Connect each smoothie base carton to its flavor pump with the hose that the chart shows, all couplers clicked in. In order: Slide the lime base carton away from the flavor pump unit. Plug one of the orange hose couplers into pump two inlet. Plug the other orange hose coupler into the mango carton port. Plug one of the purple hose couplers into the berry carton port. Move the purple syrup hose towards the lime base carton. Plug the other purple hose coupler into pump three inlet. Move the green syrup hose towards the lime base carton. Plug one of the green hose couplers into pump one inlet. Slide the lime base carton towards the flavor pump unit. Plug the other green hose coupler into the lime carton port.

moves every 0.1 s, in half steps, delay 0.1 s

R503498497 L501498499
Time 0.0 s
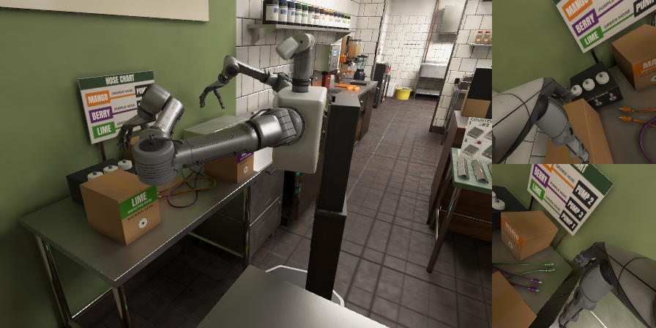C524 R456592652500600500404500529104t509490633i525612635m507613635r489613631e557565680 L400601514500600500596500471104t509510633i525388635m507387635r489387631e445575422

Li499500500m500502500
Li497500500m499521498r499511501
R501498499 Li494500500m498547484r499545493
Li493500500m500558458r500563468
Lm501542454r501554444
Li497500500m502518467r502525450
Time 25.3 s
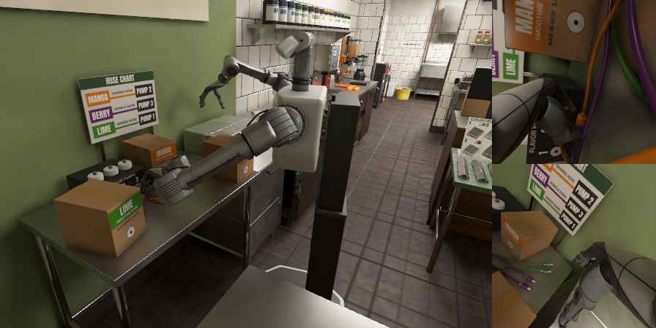C524 R456592652500600500404500529104t509490633i525612635m507613635r489613631e557564680 L388669545445574462566512426016t515472633i516426635m507453580r489457571e445614459

L497518492500484500500t500501501
L500522494500494500500
L503518497t500501500
hold
hold
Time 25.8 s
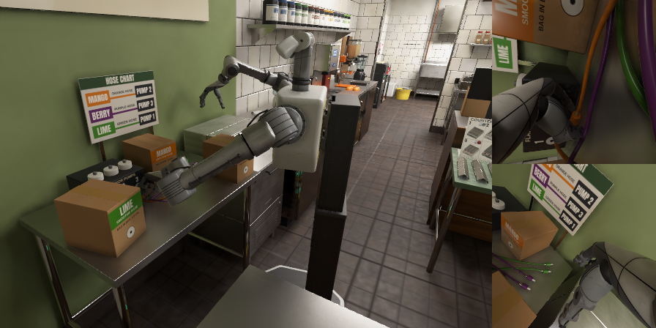C524 R456592652500600500404500529104t509490633i525612635m507613635r489613631e557564680 L387673543450574455575511434017t515473634i516425635m507453580r489457571e446617464

Lt500498500i500501500
Lt501495500i500504500
hold
Lt501494500i500505500
Lt501494500i500505500
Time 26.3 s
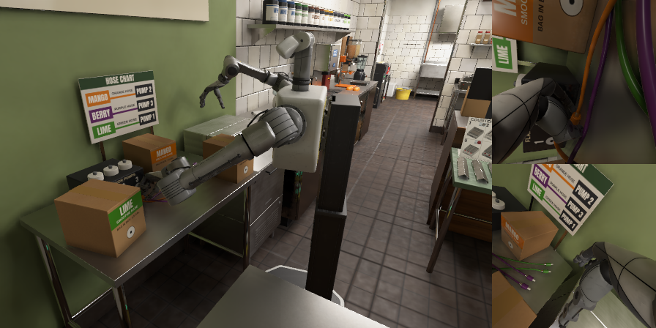C524 R456592652500600500404500529104t509490633i525612635m507613635r489613631e557564680 L387673543450574455575510434016t515472634i516427635m507453580r489457571e446617464

L500504497i500505500
Lt501494500i500505500
Lt501493499i501505500
Lt501492499
Lt501491498i501506498
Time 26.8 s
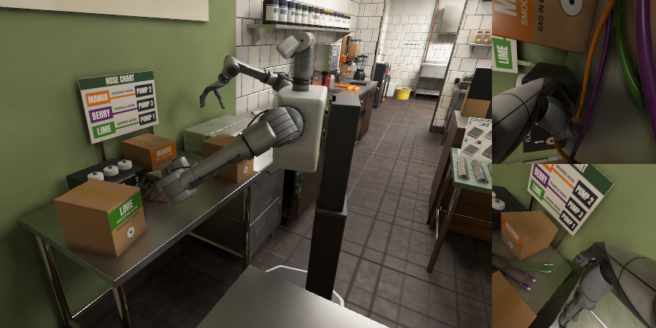C524 R456592652500600500404500529104t509490633i525612635m507613635r489613631e557564680 L387673543450574455575510434009t515468635i517434636m507453580r489457571e446617464

Lt502480494i502517494m500500497r500499498
Lt504469489i505527489r500500497
Lt504466486i506530486m500500496r500500497
Lt504466487i506529487m500500497r500500497
Lt504466486m500500497r500500497
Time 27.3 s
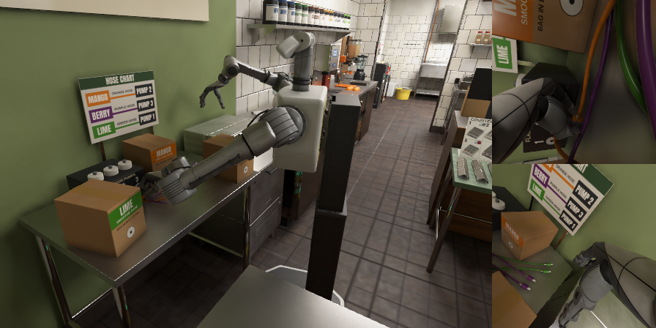C524 R456592652500600500404500529104t509490633i525612635m507613635r489613631e556564680 L387673543450574455575510434006t516467635i517436635m507453578r489457569e446617464

Lt504467487m500500497r500500497
Lt504466487m500500497r500499497
L501498499500500500500t504466487m500500497r500499497
Lt504466487m500500497r500499497
Lt504466486m500500497r500499497
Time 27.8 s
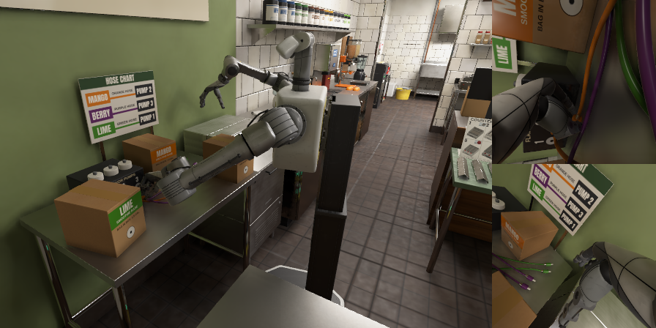C524 R456592652500600500404500529104t509490633i525612635m507613635r489613631e557564680 L387673543450574454575510434005t516466635i517436635m507452572r489456563e446617464

Lt504467486m500500497
Lt504467486m500500497r500499499
Lt504468487i506529487r500499500
Lt502479492i503518492m500500502r500500503
Lt500496498i501502498m500501508r500501506
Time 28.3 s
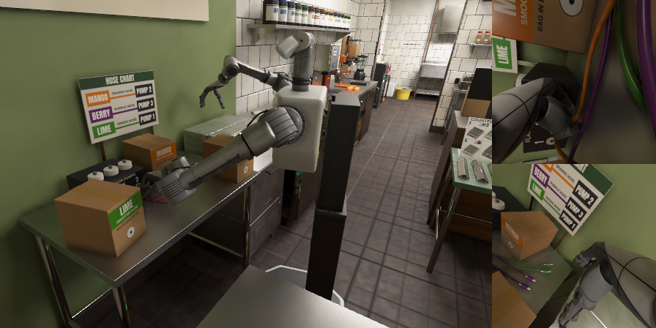C524 R456592652500600500404500529104t509490633i525612635m507613635r489613631e557564680 L387673543450574454575510434005t516466635i517435636m507452568r489454561e446617464

Lt499505499i499493500m500501507r500501506
Lt499506499i499492500r500501506
Lt499506500i499493500m500500502r500501505
Lt499505500i500497500m500500502r500501504
Lm500500502
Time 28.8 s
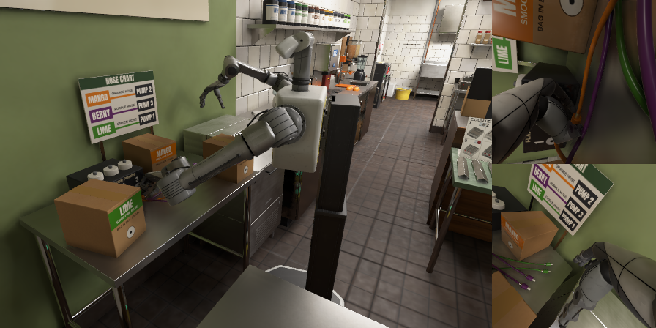C524 R456592652500600500404500529104t509490633i525612635m507613635r489613631e557564680 L387673543450574455575510434015t515471634i516427635m507453576r489456570e446617464

L498500496i500501500m500500502
L498502493498500496500t500501501m500500502
L497502489497498492500m500500502
L495502488497498492500m500499502
L492504488498498493500
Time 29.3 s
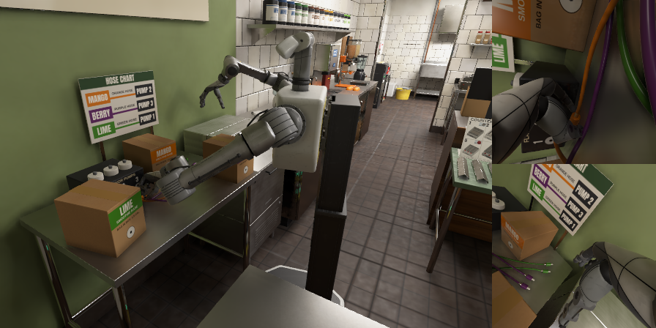C524 R456592652500600500404500529104t509490633i525612635m507613635r489613631e557564680 L386673542453575453576506435015t515472634i516427635m507454579r489456571e446617464

Lt500501500
hold
hold
Lt500498500i500502500
Lt500499500i500501500
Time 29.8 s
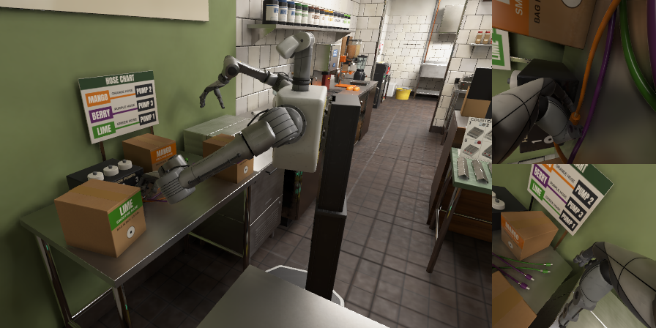C524 R456592652500600500404500529104t509490633i525612635m507613635r489613631e557564680 L385673541455576452576504435016t515472634i516427635m507453580r489456571e445616464

Lt501491498i501508498m500500499r500500499
Lt502480495i503518495m500500496r500500497
Lt503470490i504526490
Lt502474491m500500496r500500497
Lt502474490i503522491m500500497r500500497
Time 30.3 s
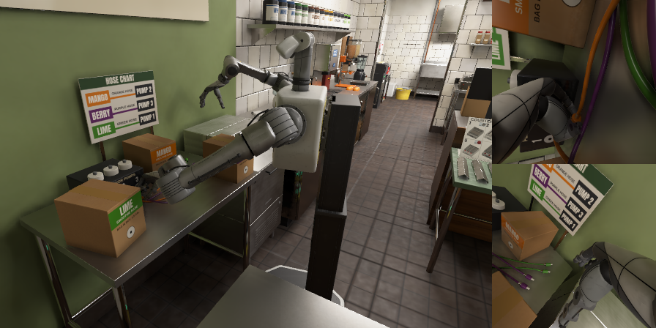C524 R456592652500600500404500529104t509490633i525612635m507613635r489613631e556564680 L385673541456576452576504435006t516466633i517435634m507453577r489456569e445616464

Lt502474490i504522491m500500497r500500497
Lt502473490i504523491m500500497r500500497
Lt503473490m500500497r500499497
Lt503473490m500500497r500499497
Lt503472490i505524490m500500497r500499497
Lt503472490m500500497
